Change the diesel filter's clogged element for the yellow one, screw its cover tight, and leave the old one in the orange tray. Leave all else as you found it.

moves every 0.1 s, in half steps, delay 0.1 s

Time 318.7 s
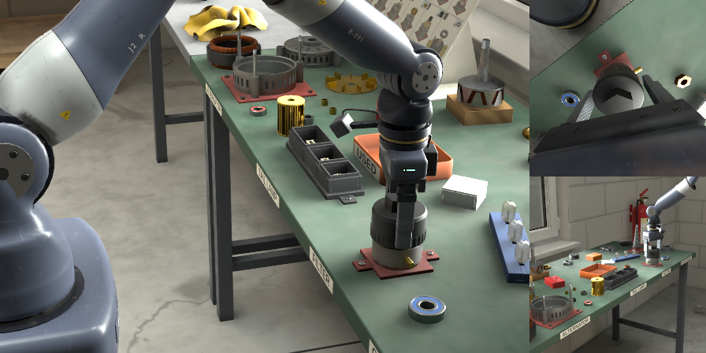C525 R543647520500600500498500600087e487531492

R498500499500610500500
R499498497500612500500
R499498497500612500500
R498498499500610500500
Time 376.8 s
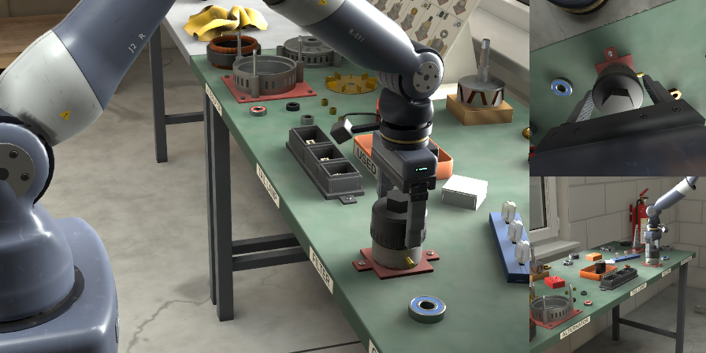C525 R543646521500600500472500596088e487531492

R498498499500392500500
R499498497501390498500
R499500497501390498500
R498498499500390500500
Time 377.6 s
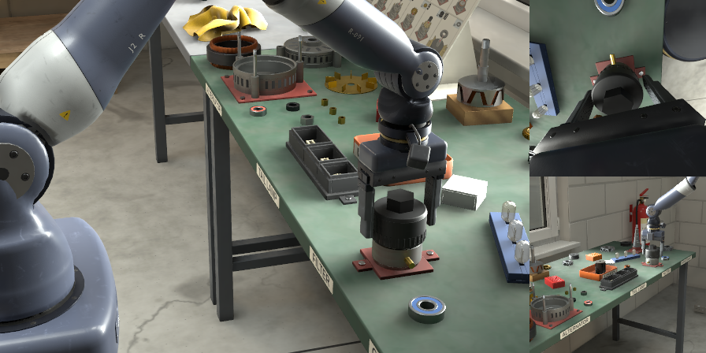C525 R543646521500600500407500464088e487531492

R499498497501390498500
R498498499501390498500
R498498499500390500500
R498498499500396500500
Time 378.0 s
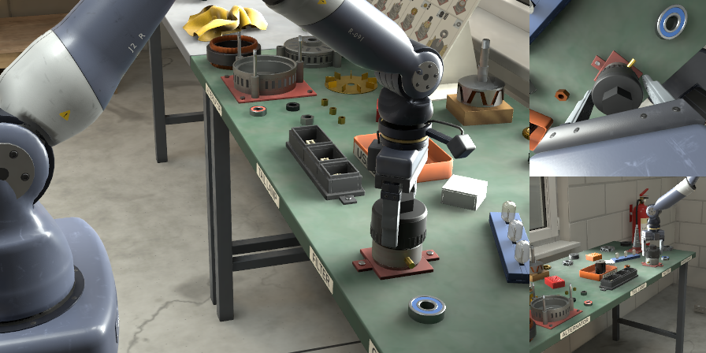C525 R543646521500600500474500403088e487531492

R499500497500436500500
hold
R498498499501496498500
hold
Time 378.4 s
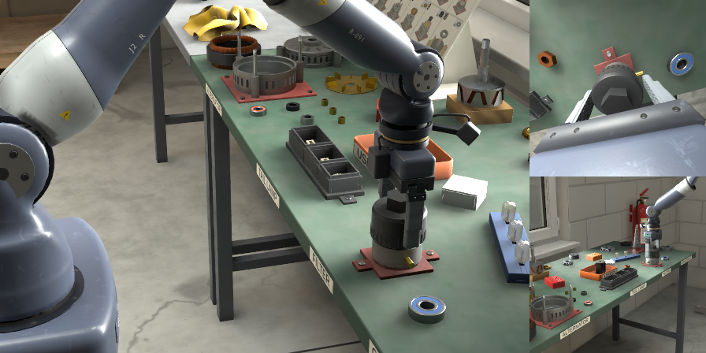C525 R543647520499600500523500403088e487531492

hold
R501498498500502500472
hold
hold
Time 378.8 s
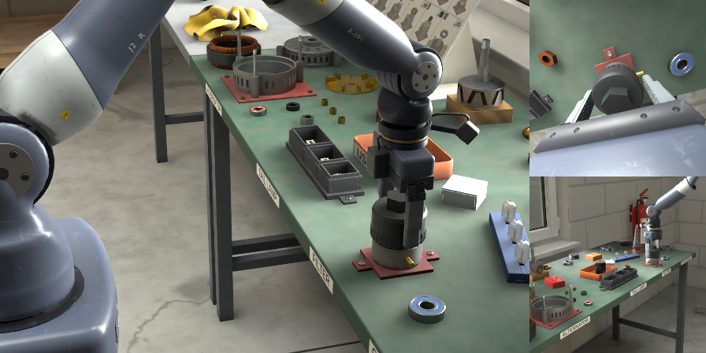C525 R543646521500600500523500403085e487531492

hold
R498498499500508500500
R498498499500546500500
R498500499500586500500
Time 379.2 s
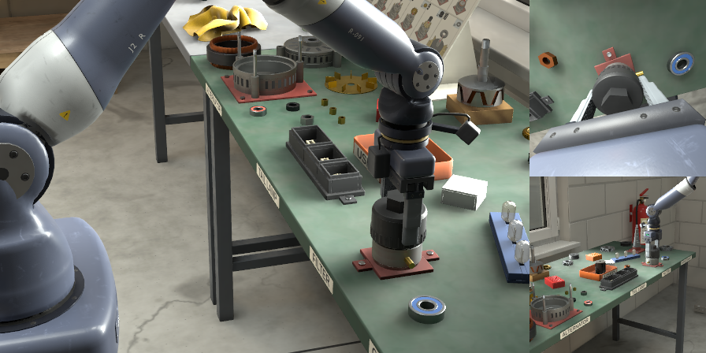C525 R543646521500600500522500403075e487531492

R498500499500606500500
R498500499502612501500
R498500499502610501500
R498500499502610501500
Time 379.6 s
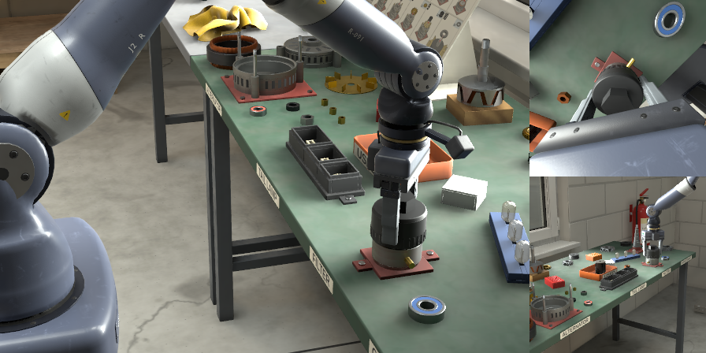C525 R543646521500600500450500413075e487531492

R498500499502610501500
R498500499502610501500
R498500499502610501500
R498500499502610501500
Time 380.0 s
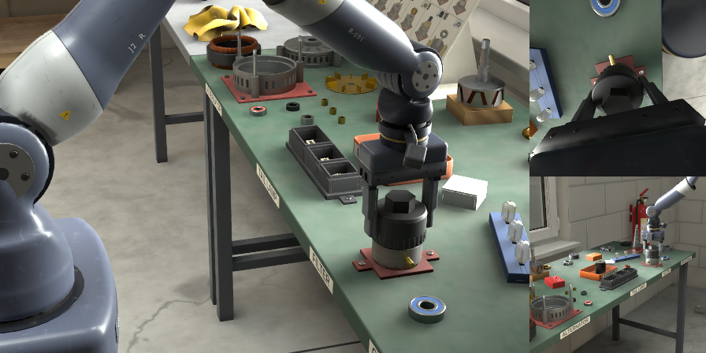C525 R543647520500600499402500479075e487531493

R498500499503610499500
R498500499503610499500
R498500499503610499500
R498500499503610499500
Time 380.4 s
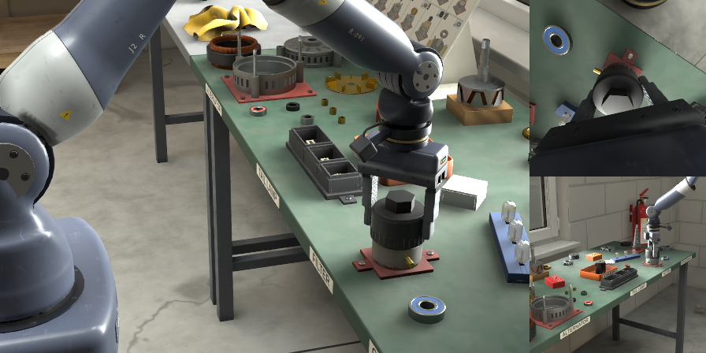C525 R543647520500600499413500550075e487531493

R498500499503612499500
R498500499503610499500
R498500499503610499500
R498500499503610499500
